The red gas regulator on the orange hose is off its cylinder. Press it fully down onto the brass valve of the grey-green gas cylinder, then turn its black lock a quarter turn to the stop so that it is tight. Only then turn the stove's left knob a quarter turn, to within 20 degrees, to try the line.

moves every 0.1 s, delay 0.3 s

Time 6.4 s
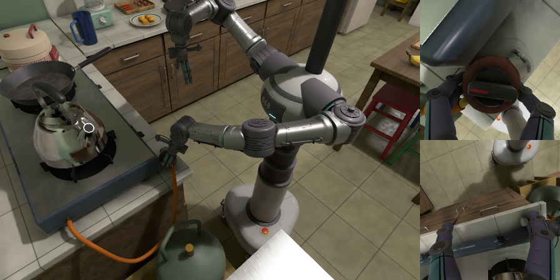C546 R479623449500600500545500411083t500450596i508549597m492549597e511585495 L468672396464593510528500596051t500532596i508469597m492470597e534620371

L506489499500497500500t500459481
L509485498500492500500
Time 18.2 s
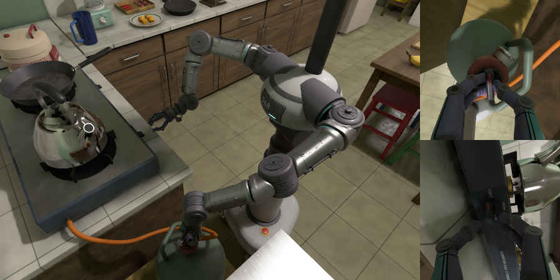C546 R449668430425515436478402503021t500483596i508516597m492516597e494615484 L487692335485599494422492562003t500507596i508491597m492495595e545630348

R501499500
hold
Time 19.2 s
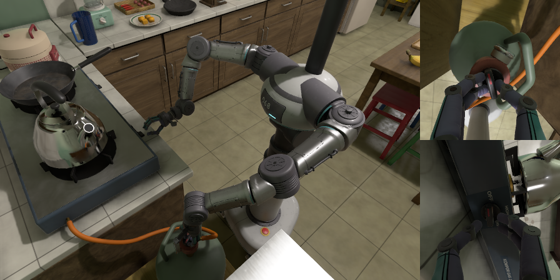C546 R444669425424514437478402505016t500486595i508513596m492513596e493617479 L487691334485599494427493568009t500511597i508489598m492494596e545629347

R497500498t500502501i500498501m500498501 L502468503t500511500i500491499m500488501
Rt500505500i500496501m500496501 L504462509t500512500i500490499m500486501
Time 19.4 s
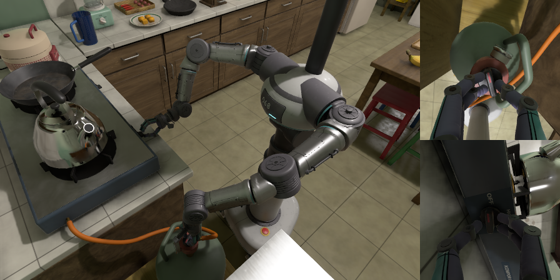C546 R442669423424514437478402505018t500485596i508514596m492514596e492618477 L487688334484599494427493568009t500511596i508488598m492493596e546627346

R500500499t500506499i500496500m500496500 L507460514t500512501i500489500m500486501
Rt500506500i500494500m500494500 L510461518t500510500i500489499m500488500
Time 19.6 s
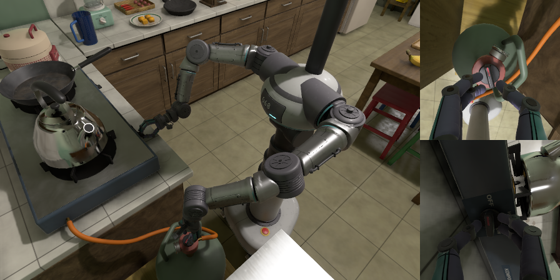C546 R441669423424514437478402505018t500485596i508514596m492514596e492618476 L487681335484599494427493568020t500516596i508484597m492487596e547622344

R500499500497501498500t500505500i500494500m500494500 L511465520t500507500i500493500
R500499500491502492500t500503500i500495500m500495500 L511471520m500495500
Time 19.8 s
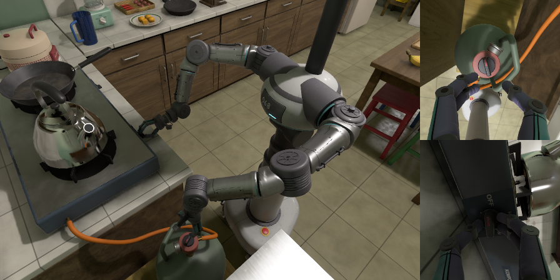C546 R441669423424514437478402505012t500488596i508512597m492512597e492618476 L489672338484599493427493568033t500523596i508478597m492479597e549616341

R500500500483503485500t500499500i500494500 L509479517i500498500
R500500500474505478500t500508496i500495497m500493497 L506486512
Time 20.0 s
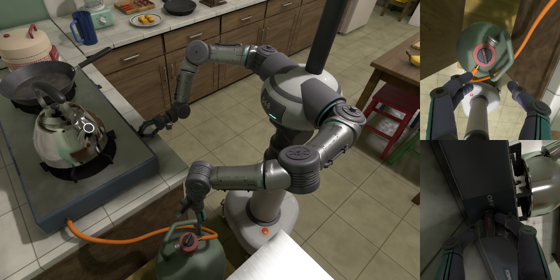C546 R441669423424514437478403505008t500490596i508510597m492510597e492618476 L491666341484599493427493568042t500527596i508474597m492474597e551613340

R500500500467506473500t500523486i500485492m500481490 L503492507
R500500500465506472500t500532473i500477484m500471480
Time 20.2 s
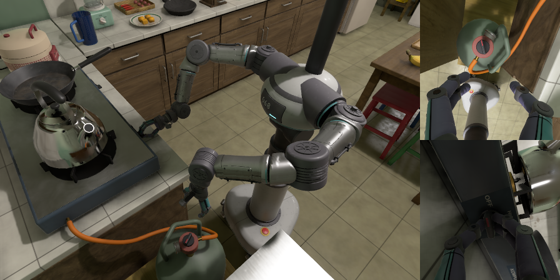C546 R441669423424514437467407519007t500490597i508507597m492509598e492619478 L493659346484599493427493568047t500530596i508471597m492471597e554606339

R500500500465507472500t500534467i500477483m500466474
R500500500465507471500t500532469i500476482m500467475
